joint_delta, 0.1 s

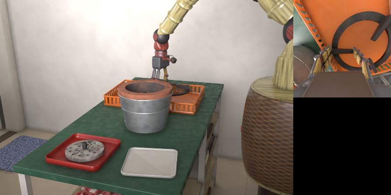R joints 22 50 22 64 2 44 -15, 704 -266 95, 1 2 -100, -15 -99 -2, 73. Torso joints 293. Base. Camera -41 1164 611, 47 -82 -33, -87 -50 -2

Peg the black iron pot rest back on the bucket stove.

R487449495527479526522491 B500500500
